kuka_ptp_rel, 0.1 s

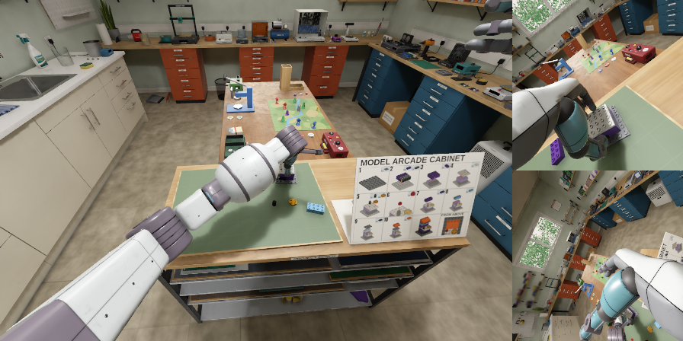R joints 26 60 38 136 -111 83 -54, 519 -417 618, 72 69 -12, 61 -70 -38, 119, tips 21 -14 152, 30 130 154, 6 130 155. L joints 63 3 -59 79 14 -79 50, 775 -186 79, 4 0 -100, -99 12 -4, 39, tips 22 -17 145, 22 -99 146, 9 -54 93. Torso joints 546. Camera 141 -6 670, 72 -5 -69, -7 -100 0

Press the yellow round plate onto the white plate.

L: GRIP(39.2)
